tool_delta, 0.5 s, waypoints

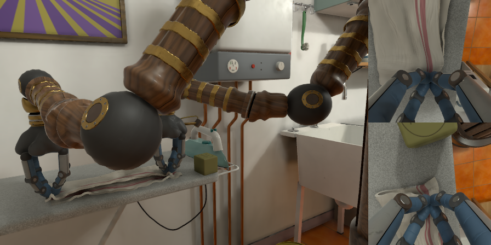R -63 265 745, -1 100 -1, -50 -1 -87, 0, tips 0 -10 179, 12 1 178, -2 10 179, -13 3 176. L -375 264 603, 1 100 0, 95 -1 -33, 5, tips 0 11 179, 9 2 177, 0 -13 180, -13 -1 179. Camera 1181, -1 15 99, 100 4 0

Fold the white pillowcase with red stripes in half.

R501498500500500500500t500530477i460499467m501458464r537497470 L498499501500500500495t500502495i500498495m500505492r504501492
